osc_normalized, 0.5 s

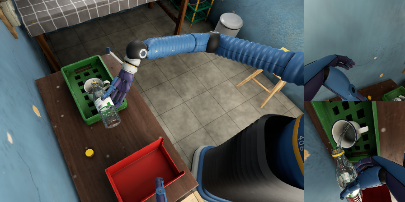R 861 28 949, 24 97 0, -1 1 -100, 59, tips 15 4 145, 23 78 143, 6 78 142, -10 73 137. L 665 337 1216, 58 -57 -58, -72 -70 -3, 116, tips 15 27 139, 23 -111 142, 6 -111 142, -11 -111 137. Camera 651 333 1595, 5 -49 -87, -97 -24 8

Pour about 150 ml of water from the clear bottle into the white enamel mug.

[0.001, 0.001, 0.004, 0.018, 0.015, 0.000, 0.23, 0.000, 0.000, 0.000, 0.000, 0.000, 0.000, 0.000, 0.000, 0.000, 0.000, 0.000, 0.000, 0.000, 0.000, 0.000, 0.000, 0.000, 0.000, -1.00, 0.000, 0.000, 0.000, 0.000, 0.000, 0.000, 0.000, 0.000, 0.000, 0.000, 0.000, 0.000]
